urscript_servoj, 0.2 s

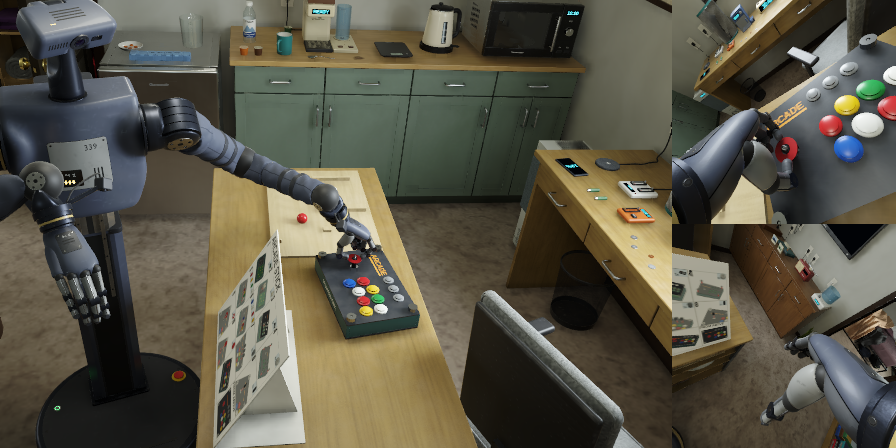R joints 85 29 -70 116 59 -93 65, 499 -34 352, 0 0 -100, 97 26 0, 96, tips 15 -12 123, 21 106 124, 4 106 125, -13 107 122, -28 104 102. L joints -39 36 47 105 23 -76 60, 229 660 71, 2 -8 -100, -14 -99 7, 20, tips 17 -23 107, 17 -70 108, 6 -44 64, -10 -42 57, -21 -41 52. Torso joints 770. Base. Camera 1470 -32 1130, -74 38 -55, 41 91 7
servoj([1.4905, 0.5104, -1.2265, 2.0304, 1.0303, -1.6316, 1.1404]) # right
rq_move(0) # right
set_thumb([0.015, -0.012, 0.123]) # right
set_index([0.021, 0.106, 0.124]) # right
set_middle([0.004, 0.106, 0.125]) # right
set_ring([-0.013, 0.107, 0.122]) # right
set_little([-0.028, 0.104, 0.102]) # right
servoj([-0.6726, 0.6309, 0.8204, 1.8392, 0.4078, -1.3278, 1.0464]) # left
rq_move(203) # left
set_thumb([0.017, -0.023, 0.107]) # left
set_index([0.017, -0.070, 0.108]) # left
set_middle([0.006, -0.044, 0.064]) # left
set_ring([-0.010, -0.042, 0.057]) # left
set_little([-0.021, -0.041, 0.052]) # left
set_torso([0.770])
set_base([0.000, 0.000, 0.0000])

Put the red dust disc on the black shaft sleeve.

servoj([-0.6733, 0.5887, 0.7840, 1.8660, 0.2836, -1.2692, 1.0924]) # left
rq_move(244) # left
set_thumb([0.016, -0.025, 0.105]) # left
set_index([0.018, -0.065, 0.106]) # left
set_base([0.000, 0.000, 0.0001])
